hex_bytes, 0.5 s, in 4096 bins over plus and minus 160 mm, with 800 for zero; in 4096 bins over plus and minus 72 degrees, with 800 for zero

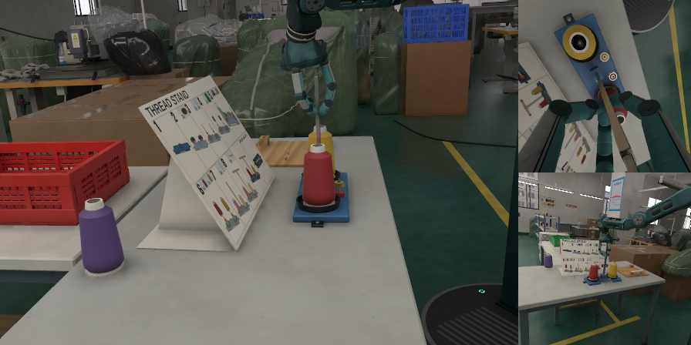R 106 205 1065, 18 98 -5, 45 -13 -88, 1, tips 0 -6 148, 12 7 152, -6 3 148. Base. Camera 1145, -2 30 95, 100 6 0

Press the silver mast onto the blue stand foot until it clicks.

80A80080080D7F3801AD7800800800800800800800800800800800800
